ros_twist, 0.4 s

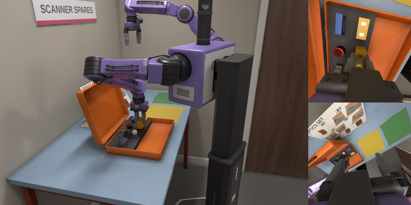R 582 -82 1295, 0 0 -100, 0 -100 0, 94. L 371 103 885, 4 -9 -100, -91 -42 0, 29. Base. Camera -454 955 1453, 60 -71 -36, -77 -64 -2

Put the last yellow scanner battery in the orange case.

right_twist: {linear: {x: 0.000, y: 0.000, z: 0.000}, angular: {x: 0.00, y: 0.00, z: 0.00}}
right_gripper: {position: 0.094}
left_twist: {linear: {x: 0.000, y: 0.001, z: -0.002}, angular: {x: 0.00, y: 0.00, z: 0.00}}
left_gripper: {position: 0.019}
cmd_vel: {linear: {x: 0.000, y: 0.000}, angular: {z: 0.000}}
